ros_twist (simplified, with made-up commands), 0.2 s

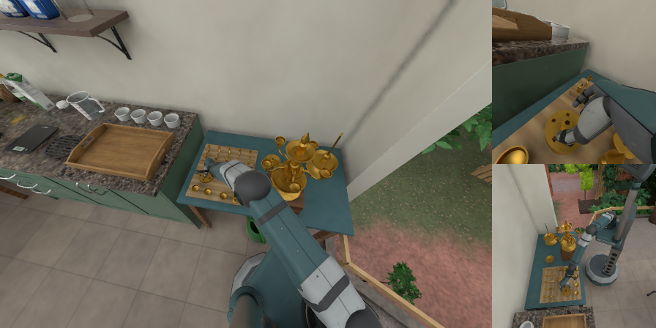R 223 725 77, -31 33 -89, 72 69 0, 38, tips 15 11 125, 15 83 126, 7 43 74. Base. Head 40 56. Camera -6 219 895, 43 36 -83, 64 -77 0

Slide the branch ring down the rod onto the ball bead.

twist: {linear: {x: -0.001, y: 0.001, z: -0.027}, angular: {x: 0.00, y: 0.00, z: 0.00}}
gripper: {position: 0.023}
thumb: {thumb_x: 0.000, thumb_y: 0.053, thumb_z: 0.000}
index: {index_x: -0.001, index_y: -0.065, index_z: 0.000}
middle: {middle_x: 0.000, middle_y: 0.000, middle_z: 0.000}
cmd_vel: {linear: {x: 0.000, y: 0.000}, angular: {z: 0.00}}
head: {pan: 0.00, tilt: 0.00}
